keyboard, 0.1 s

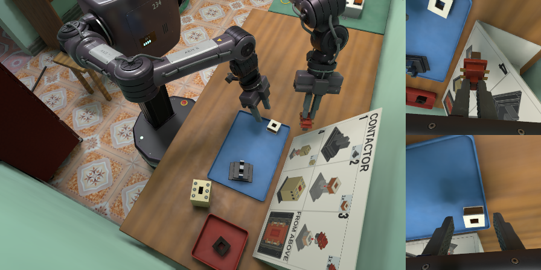R 156 707 486, 37 90 -24, 55 0 84, 54. L 263 599 401, -6 88 -47, 99 -1 -15, 9. Base. Camera 775, -7 87 50, 100 8 0

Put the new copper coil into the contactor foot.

R> k1 L> x9
